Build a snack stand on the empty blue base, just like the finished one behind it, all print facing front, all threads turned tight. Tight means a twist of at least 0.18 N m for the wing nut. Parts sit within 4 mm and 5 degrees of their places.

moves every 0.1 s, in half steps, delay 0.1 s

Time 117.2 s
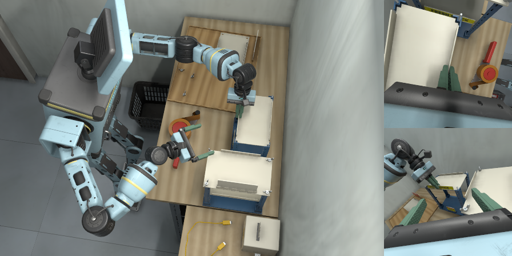C563 R506861426586526544542513410110e410856342 L540882463495594466401500514003e484851527

L500544500
L502548499
L502552499
L500552500
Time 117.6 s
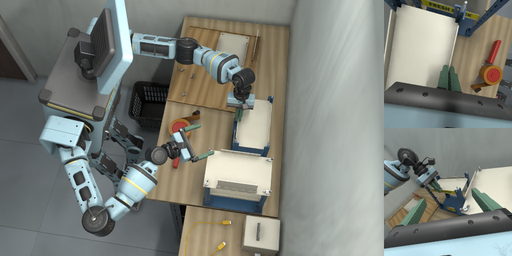C563 R506861426586526544542514410110e410856342 L540891462495594466401500514003e484856528

L500550500
L500550500
L500544500
L501538502
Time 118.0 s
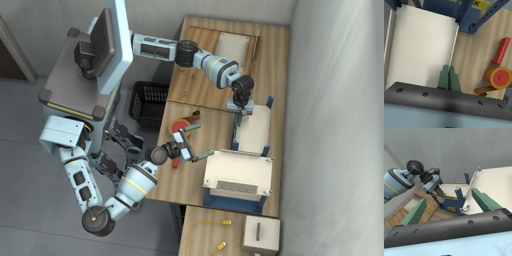C563 R506861426586526544542513410110e410856342 L540903462495594466401500514003e484862530

L503524501
L500514500
hold
L500502500500500500513
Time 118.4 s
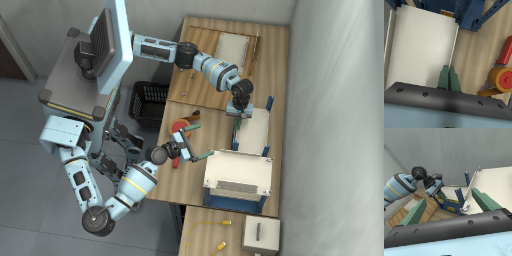C563 R506861426586526544542513410110e410856342 L540909463495594466401500514003e484865530

hold
L500500500
hold
hold
